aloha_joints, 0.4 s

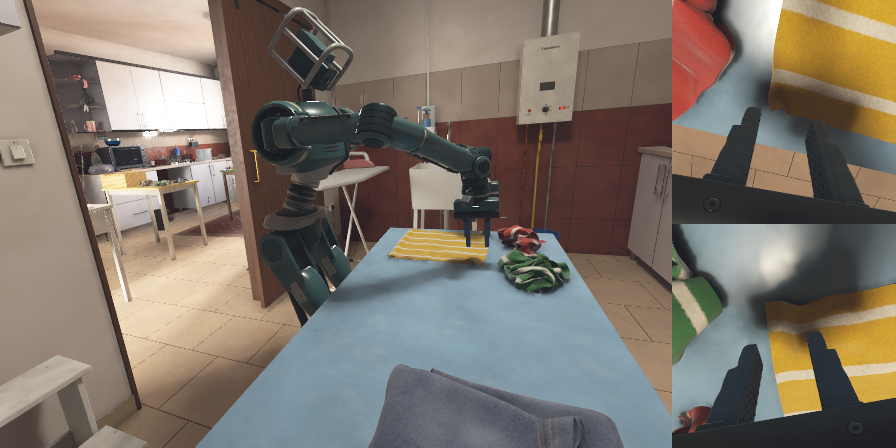R joints 92 15 -119 64 -78 63 -44, 575 -109 859, 7 -1 -100, -100 -1 -7, 36. L joints 74 23 -84 65 74 -81 -47, 581 148 864, 7 1 -100, -100 -1 -7, 36. Torso joints 414. Base. Camera 588 -1061 1172, -40 88 -25, 91 40 -8
[1.293, 0.396, -1.467, 1.132, 1.285, -1.419, -0.821, 0.33, 1.599, 0.254, -2.076, 1.112, -1.365, 1.100, -0.759, 0.33, 0.414, 0.000, 0.000, 0.000]

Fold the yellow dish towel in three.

[1.293, 0.398, -1.467, 1.136, 1.284, -1.420, -0.819, 0.33, 1.600, 0.255, -2.077, 1.116, -1.366, 1.099, -0.757, 0.33, 0.414, -0.004, 0.000, 0.000]
